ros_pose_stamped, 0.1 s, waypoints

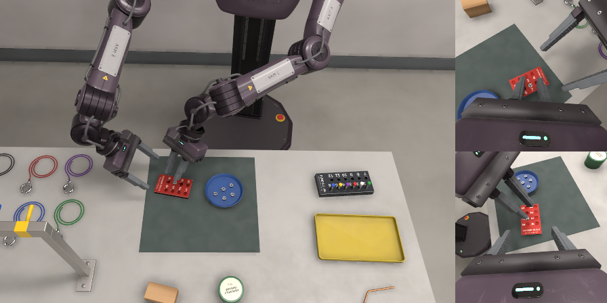R 679 -211 76, 1 65 -76, 100 -3 -1, 85. L 670 -146 71, 49 -29 -82, -52 -86 -1, 24. Camera 1174 50 993, -54 -5 -84, -16 99 4
right_pose: {position: {x: 0.6791, y: -0.2110, z: 0.0763}, orientation: {x: -0.672, y: -0.653, z: -0.248, w: 0.245}}
right_gripper: {position: 0.0850}
left_pose: {position: {x: 0.6702, y: -0.1456, z: 0.0711}, orientation: {x: 0.918, y: -0.256, z: 0.291, w: 0.078}}
left_gripper: {position: 0.0242}

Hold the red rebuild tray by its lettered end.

right_pose: {position: {x: 0.6793, y: -0.2107, z: 0.0713}, orientation: {x: -0.672, y: -0.654, z: -0.246, w: 0.244}}
left_pose: {position: {x: 0.6698, y: -0.1460, z: 0.0701}, orientation: {x: 0.918, y: -0.256, z: 0.291, w: 0.079}}
